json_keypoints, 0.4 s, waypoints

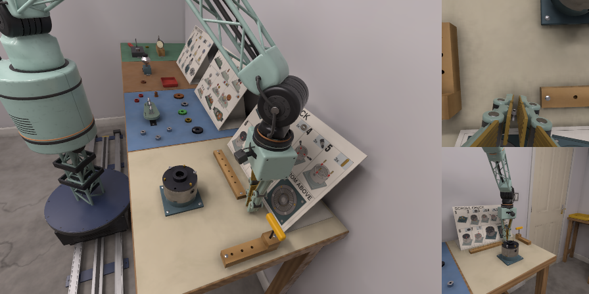R -217 -952 895, 0 0 -100, 90 44 0, 8. Base. Camera -640 -920 1419, 77 15 -62, 27 -96 9
{"arm": {"points": [-216.3, -951.9, 1014.7, -229.3, -958.2, 894.7, -203.9, -945.6, 894.7]}, "base": [0.0, 0.0, 0.000]}

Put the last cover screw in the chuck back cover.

{"arm": {"points": [-262.3, -937.3, 1054.5, -241.6, -925.7, 936.5, -222.4, -923.4, 941.7]}, "base": [0.1, 0.1, 0.000]}
